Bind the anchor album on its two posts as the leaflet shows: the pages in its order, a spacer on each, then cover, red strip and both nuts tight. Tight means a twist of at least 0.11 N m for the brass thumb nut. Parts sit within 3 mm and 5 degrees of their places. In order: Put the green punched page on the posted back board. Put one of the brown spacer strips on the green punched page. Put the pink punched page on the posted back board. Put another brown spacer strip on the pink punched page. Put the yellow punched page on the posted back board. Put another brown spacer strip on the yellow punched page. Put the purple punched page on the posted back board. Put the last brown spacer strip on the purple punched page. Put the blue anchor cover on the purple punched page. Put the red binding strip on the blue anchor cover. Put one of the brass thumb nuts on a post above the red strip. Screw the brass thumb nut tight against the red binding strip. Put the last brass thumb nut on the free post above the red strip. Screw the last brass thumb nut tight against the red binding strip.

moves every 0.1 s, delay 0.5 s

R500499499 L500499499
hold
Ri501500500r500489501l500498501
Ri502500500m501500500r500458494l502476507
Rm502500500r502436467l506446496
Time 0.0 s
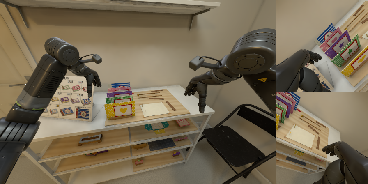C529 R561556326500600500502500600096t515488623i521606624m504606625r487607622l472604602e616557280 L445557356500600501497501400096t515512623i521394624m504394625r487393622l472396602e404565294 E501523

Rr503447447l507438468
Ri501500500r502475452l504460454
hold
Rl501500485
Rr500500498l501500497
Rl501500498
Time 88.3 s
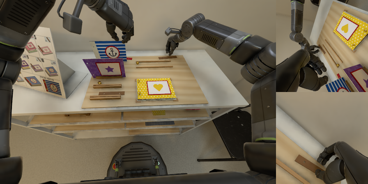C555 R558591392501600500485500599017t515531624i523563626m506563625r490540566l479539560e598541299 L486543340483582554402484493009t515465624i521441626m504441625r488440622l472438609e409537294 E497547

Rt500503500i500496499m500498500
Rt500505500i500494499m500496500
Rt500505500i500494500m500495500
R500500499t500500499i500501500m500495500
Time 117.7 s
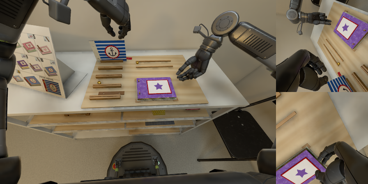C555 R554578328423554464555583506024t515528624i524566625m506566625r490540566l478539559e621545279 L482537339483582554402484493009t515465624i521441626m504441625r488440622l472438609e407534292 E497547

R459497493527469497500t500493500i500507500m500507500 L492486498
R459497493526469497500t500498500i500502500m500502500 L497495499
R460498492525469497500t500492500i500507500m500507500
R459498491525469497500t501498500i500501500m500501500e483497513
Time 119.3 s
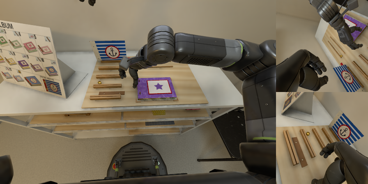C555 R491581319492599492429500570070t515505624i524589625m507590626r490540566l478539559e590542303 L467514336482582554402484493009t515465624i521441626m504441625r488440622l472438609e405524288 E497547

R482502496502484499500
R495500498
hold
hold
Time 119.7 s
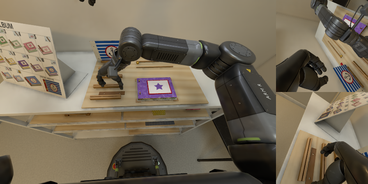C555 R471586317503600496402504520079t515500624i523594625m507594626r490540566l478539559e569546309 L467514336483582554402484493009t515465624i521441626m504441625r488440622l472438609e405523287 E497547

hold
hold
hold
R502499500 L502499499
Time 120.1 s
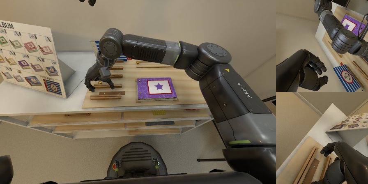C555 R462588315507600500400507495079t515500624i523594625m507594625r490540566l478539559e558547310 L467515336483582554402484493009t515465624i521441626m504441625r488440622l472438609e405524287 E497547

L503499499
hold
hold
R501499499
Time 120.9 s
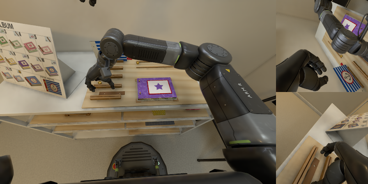C555 R462588316506600500400506495079t515500624i523594625m507594625r490540566l478539559e559547310 L467515336483582554402484493009t515465624i521441626m504441625r488440622l472438609e405524288 E497547

R502518498
R507511500
R517504500
R525500501
R527500501
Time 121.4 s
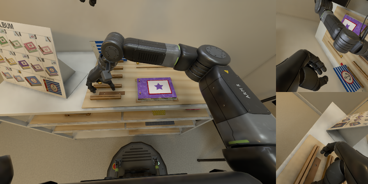C555 R462592315507600500400507497079t515500624i523594625m507594625r490540566l478539559e559549310 L467515336483582554402484493009t515465624i521441626m504441625r488440622l472438609e405524288 E497547

R526500501e525499497
R526500501
R520496500m499499500
R509489499
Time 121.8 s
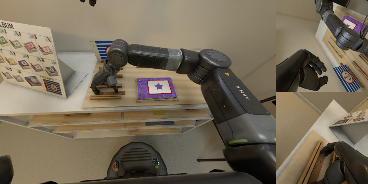C555 R466596316506600500400506497080t515500624i523594625m507595625r490540566l478539559e562552309 L467515336483582554402484493009t515465624i521441626m504441625r488440622l472438609e405524288 E497547

R500482499
R497480499
R498485499m501500500
R500492499
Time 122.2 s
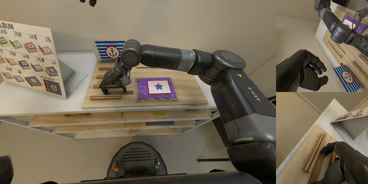C555 R477596316506600500400506497080t515500624i523594625m506595625r490540566l478539559e574552308 L467515336483582554402484493009t515465624i521441626m504441625r488440622l472438609e405524288 E497547

hold
hold
R501484499501502500500t500501500i500499500m500498500 L510513502
R502470499501507500500t500504500i500496500m500497500 L518524504
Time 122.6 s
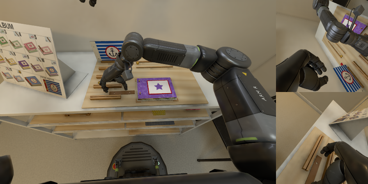C555 R477590316506600500400506497080t515499624i523594625m506594625r490540566l478539559e574549308 L467515336483582554402484493009t515465624i521441626m504441625r488440622l472438609e405524288 E497547

R505471499501519501500t500510500i500491500m500492500 L515521503
R508482499501531501500t500513500i500487500m500488500e513474495 L509510500
R509491498501537502500t500513500i500487500m500488500 L512515501
R509495498501538502500t500512500i500488500m500488500 L521529503
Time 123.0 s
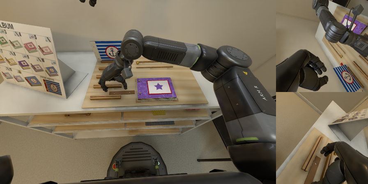C555 R477588316507600500400507497080t515499624i523594625m507594625r490540566l478539559e573549308 L468515336483582554402484493009t515465624i521441626m504441625r488440622l472438609e405524288 E497547

R509501499501538501500t500510500i500488500m500488500 L527539505e505518508
R509504500501539501500t500509500i500488500m500488500 L527539506
R508508499501539501500t500509500i500489500m500488500 L523532504
R508511499502539501500t500509500i500495500m500495500 L518525502
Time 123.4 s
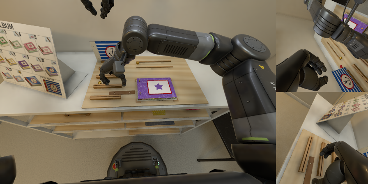C555 R479579316506600500404505528059t515510624i523583625m507584625r490540566l478539559e576540307 L473523338483582554402484493009t515465624i521441626m504441625r488440622l472438609e406528289 E497547

R508515499502538501500t500508500i500496500m500495500e477493502 L510513501
R508517499501537501500t501507498i500495499m499495498r500500499 L503504500
R507515499501532501500t500499500i500498500m500497500r499500500
R506512498501526501500t500502499i500499499m500498499
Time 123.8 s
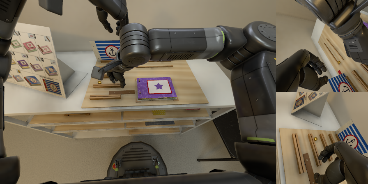C555 R483579315503600499433503574032t515522624i523568625m507570625r490540566l478539559e576533306 L483538340482582554402483493009t515465624i521441626m504441625r488440622l472438609e408533292 E497547

R503506499501515500500t501511497i499496498m500495498r500500498l501500499 L501499499
R501502499500506500500t500499500i500501500m500501500r500500501l501500501
Rt500504499i500498500m500497499r500500499l501500499
Rt499494503i501503502m500503502r500500501l500500501
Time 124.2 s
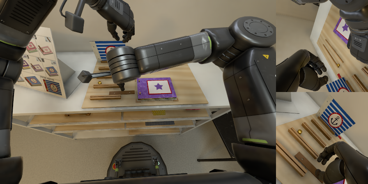C555 R486586315501600500479500598016t515532623i524562625m506562625r490540566l478539559e568531307 L486543341482582554402484493009t515465624i521441626m504441625r488440622l472438609e410537294 E497547

Rt500502500i500501500m500499500
R500504500500499500500t500497502i500502501m500503502
R500514502500498500500
R500520502t500497501m500502501
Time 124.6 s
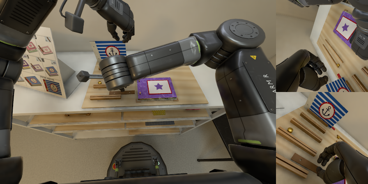C555 R487589315500600500498500600010t516535622i523560624m506560624r490540565l479539559e563532308 L487543341483582554402484493009t515465624i521441626m504441625r488440622l472438609e410537294 E497547

R501517501500499500500
R500511500
hold
hold
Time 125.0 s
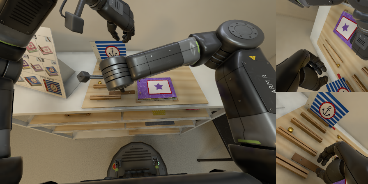C555 R486590315500600500497500600014t515533624i523562625m506561625r490540566l479539559e563533308 L487543341483582554402484493009t515465624i521441626m504441625r488440622l472438609e410537294 E497547

Rt500501500i500494500m500494500
hold
Ri500494500m500494500
Rt500503499i500498499m500498499
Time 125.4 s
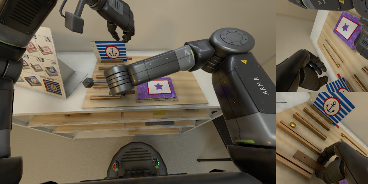C555 R486596316500600500496500600017t515531625i523563626m506563626r490540566l479539560e563537309 L487543341483582554402484493009t515465624i521441626m504441625r488440622l472438609e410537294 E497547

Rt501508498i500497498m500497498r500500499l500500499
Rt501510498m500497498r500500497l501500497
Rt501509498i499497499
R501499499r500500497
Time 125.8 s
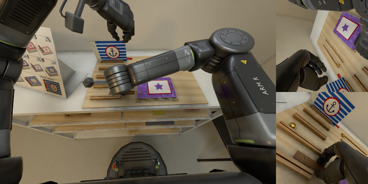C555 R486596316500600500496500600014t515530625i524559626m506559626r490540566l479539560e563537309 L487543341483582554402484493009t515465624i521441626m504441625r488440622l472438609e410537294 E497547

R501494499r500500497l501500498e500494499
R501486500l500500498e501489498
R501477499r500500497l500500498
R501473498r500500497l500501498
R501480498
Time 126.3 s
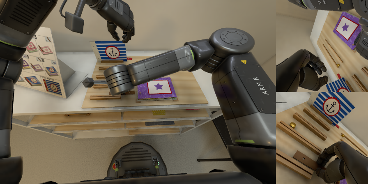C555 R486596316500600500496500600007t515535624i523556624m507558625r490540563l479539557e563537309 L487543341483582554402484493009t515465624i521441626m504441625r488440622l472438609e410537294 E497547

hold
Rr500501499l500501499
hold
Rl500501499
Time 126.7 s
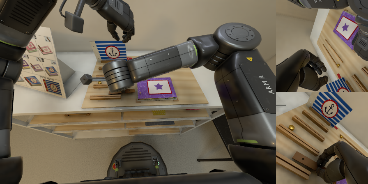C555 R486592316500600500496500600006t515536624i523555624m507559625r490540561l479539555e563533308 L487543341483582554402484493009t515465624i521441626m504441625r488440622l472438609e410537294 E497547

R503496500500495500500r500501499
R507493502500485500500
R512489504500476500500r499501499
R515488505500469500500e544501492
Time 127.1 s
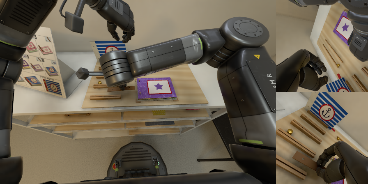C555 R486587316500600500496500600006t515536624i523554624m507559625r490540559l479540553e564531307 L487543341483582554402484493009t515465624i521441626m504441625r488440622l472438609e410537294 E497547

R516487504500466500500
R516488504500465500500
R516491504500465500500
R516493506500465500500
